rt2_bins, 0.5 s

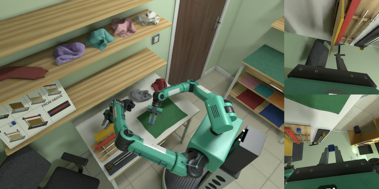R 477 53 175, -25 78 -57, -95 -30 0, 20. L 739 295 175, 15 66 -73, -98 21 -1, 31. Base. Camera 84 673 1405, 39 -50 -77, -80 -60 -1

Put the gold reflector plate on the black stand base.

0 128 128 128 128 128 128 255 128 127 95 128 129 128 205 128 128 128
